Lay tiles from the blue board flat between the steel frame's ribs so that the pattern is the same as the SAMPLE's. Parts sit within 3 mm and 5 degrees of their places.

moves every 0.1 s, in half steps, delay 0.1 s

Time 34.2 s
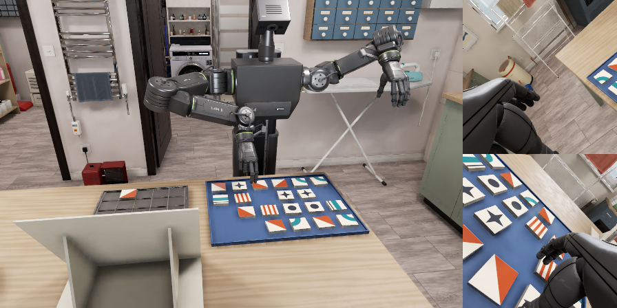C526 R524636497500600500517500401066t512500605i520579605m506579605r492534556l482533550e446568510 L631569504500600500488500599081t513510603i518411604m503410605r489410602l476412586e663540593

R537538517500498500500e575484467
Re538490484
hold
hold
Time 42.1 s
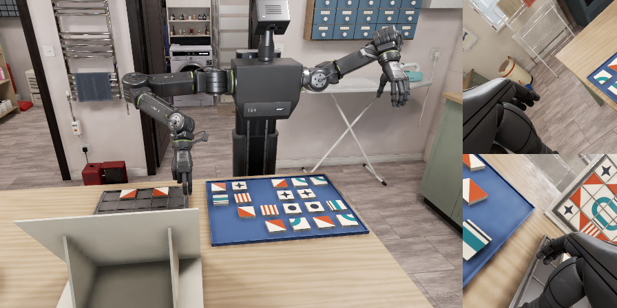C526 R472634476500600501510501401067t512499605i520579605m505579605r491534553l482533547e415572552 L631569504500600500488500599081t513510603i518411604m503410605r489410602l476412586e662540593

R630498536l500500501
R628502559500504500500r500500502l500500501
R625506576l500500501
R615512586l500500501e570500406
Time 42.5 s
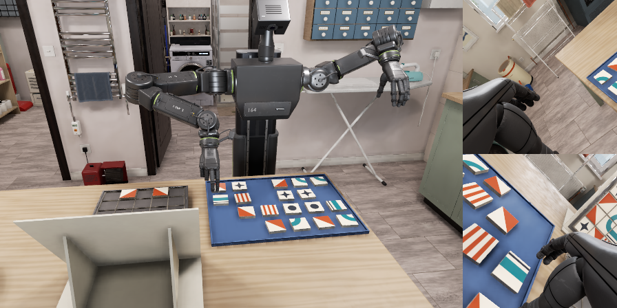C526 R493634482499600500508500400067t512499605i520579605m505579605r491534555l482533549e423568535 L631569504500600500488500599081t513510603i518411604m503410605r489410602l476412586e663540593

R602518584499502499500l501500501e575508411
R578534572e570518423
R555544555
R531538534
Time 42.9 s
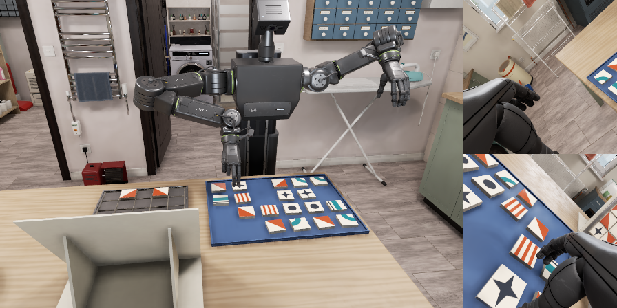C526 R510638495500600499507499400067t512499605i520579605m505579605r491534555l482533550e436570518 L631569504500600500488500599081t513510603i518411604m503410605r489410602l476412586e663540593

R514524517501500499500
R504508507
hold
hold
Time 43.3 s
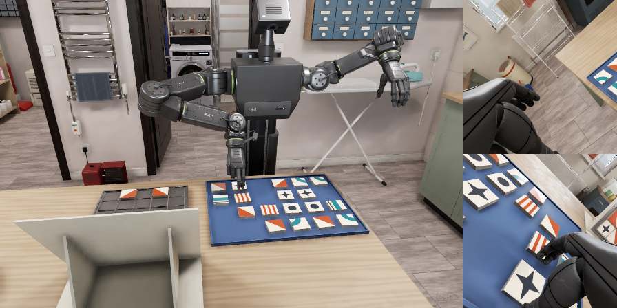C526 R512642498500600500507500400067t512499605i520579605m505579605r491534555l482533550e439573516 L631569504500600500488500599081t513510603i518411604m503410605r489410602l476412586e663540593

hold
hold
R497500500
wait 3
R499514501t500502500i500498500m500498500
R499528501t500507500i500492500m500492500
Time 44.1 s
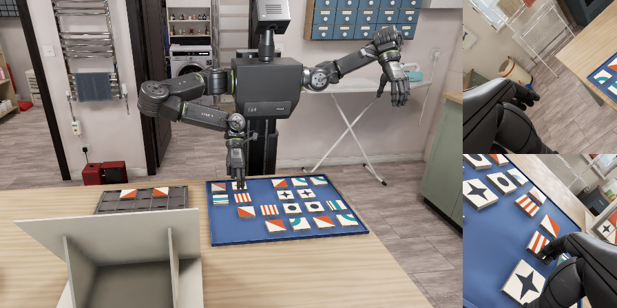C526 R512642497500600500507500400067t512499605i520579605m505579605r491534555l482533550e439573516 L631569504500600500488500599081t513510603i518411604m503410605r489410602l476412586e663540593

R499532501t500511500i500488500m500488500
R497524500t500510500
R499512501t500502500i500499500m500499500
Rt501507500i500498500m500498499r500500498l500500499
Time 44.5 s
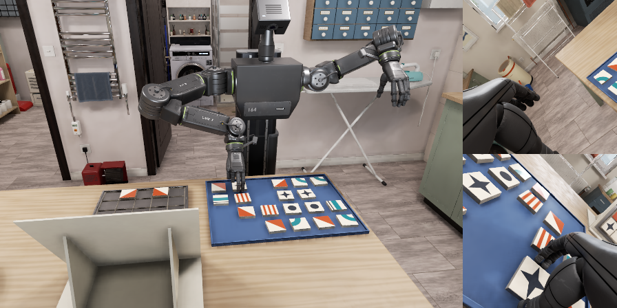C526 R512646497500600500507500400049t512508605i520569605m505569606r491534555l482533550e439575516 L631569504500600500488500599081t513510603i518411604m503410605r489410602l476412586e663540593

Rt501511499i500496500m500496499l500500498
Rm500495499r500500497
Rt500511499i500493499m500493499l501500498
R499498501t500511499i499492499m500492499r500500498l501501498
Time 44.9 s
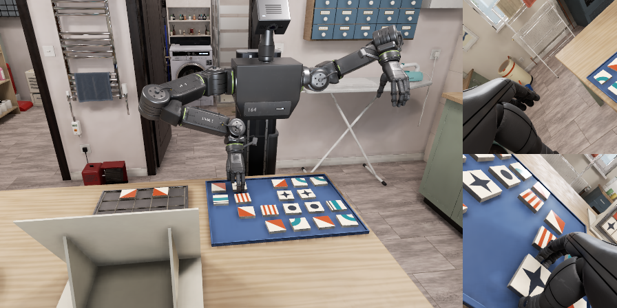C526 R512646497500600500507500400046t513510605i520569606m505569605r491534553l482533548e439576516 L631569504500600500488500599081t513510603i518411604m503410605r489410602l476412586e663540593

R499486501r500500498
R494472500t500512499r500500498l500500498
R480450494500498500500
R458438486r500500498l500500498e449458548
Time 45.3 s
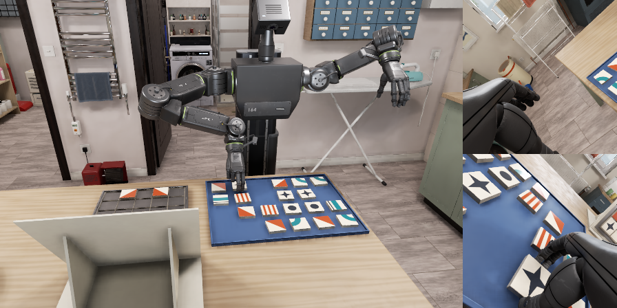C526 R512645497500600500507500400046t513510605i520568605m505568605r492534551l483534546e439575516 L631569504500600500488500599081t513510603i518411604m503410605r489410602l476412586e663540593

R424440472e424462582
R392454464e407472614
R367470455i500494500r500501498l500501499
R353480452500498500500
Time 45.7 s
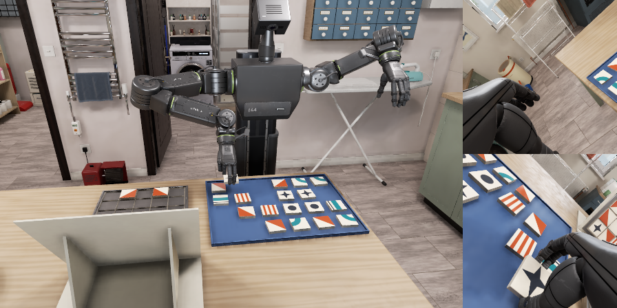C526 R500635492500600500508500400046t512510605i520568605m505568605r492534549l482534544e424569533 L631569504500600500488500599081t513510603i518411604m503410605r489410602l476412586e663540593

R346488454
R341492458
R339496464
R337496468499498501500
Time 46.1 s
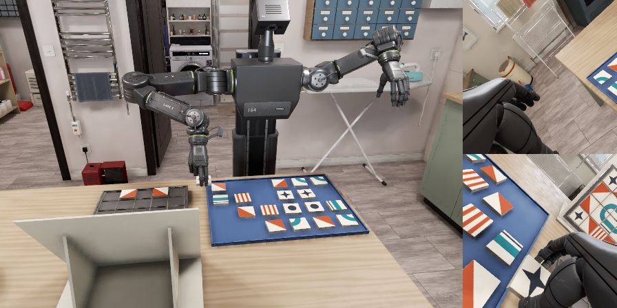C526 R478634485500600501509501400046t512510605i520568606m506568605r492535548l482535543e415572551 L631569504500600500488500599081t513510603i518411604m503410605r489410602l476412586e663540593

R337498474
R337498479e492524579
R337498488499498501500e496524566
R337498494e499524555
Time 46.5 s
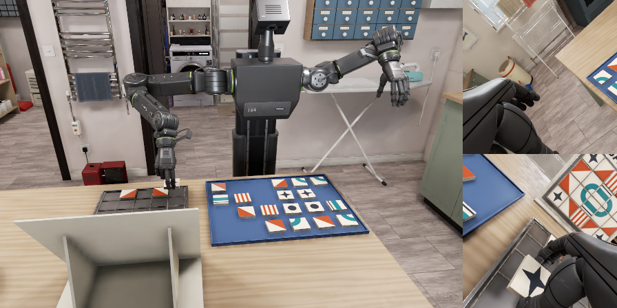C526 R452633480500600501510501400046t512510605i520568606m506568605r492535548l482535543e412576567 L631569504500600500488500599081t513510603i518411604m503410605r489410602l476412586e663540593

R336500501
R339504503499498501500
R347506506
R366512508
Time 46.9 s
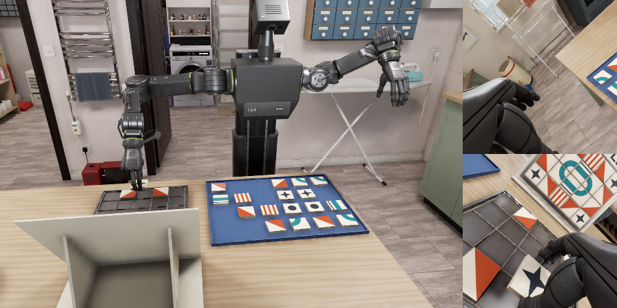C526 R426634479501600501511501401046t512510605i520568606m506568605r492535548l482535543e412579575 L631569504500600500488500599081t513510603i518411604m503410605r489410602l476412586e663540593

R394520507
R424530506
R455526506
hold
